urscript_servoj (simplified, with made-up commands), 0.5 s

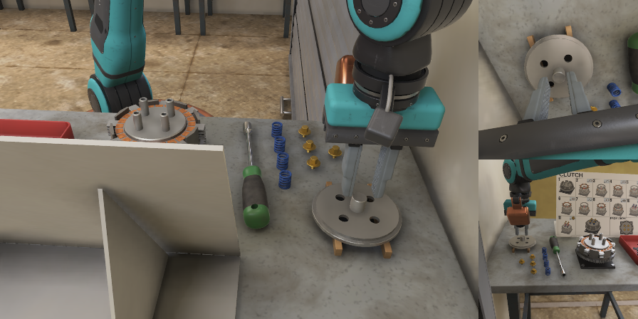R joints -35 17 88 0 74 -139, 685 442 60, 0 0 -100, -10 -99 0, 24. Camera 1064 284 391, -79 2 -61, 3 100 0
servoj([-0.6165, 0.3040, 1.5434, 0.0000, 1.2876, -2.4241])
rq_move(198)

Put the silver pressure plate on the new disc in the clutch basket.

servoj([-0.6164, 0.3125, 1.5739, 0.0001, 1.2491, -2.4242])
